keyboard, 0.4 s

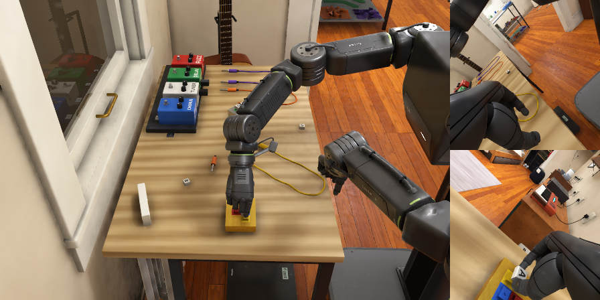R 40 744 683, 0 100 0, -4 0 -100, 7, tips 11 25 104, 13 51 105, 6 38 55, -8 36 48, -18 35 44. L 252 674 696, 0 100 0, -12 0 -99, 16, tips 12 -20 105, 13 -60 106, 5 -36 62, -9 -34 55, -18 -33 50. Base. Camera 801, -1 63 78, 100 1 0

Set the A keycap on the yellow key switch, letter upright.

R> f9 e1 x7
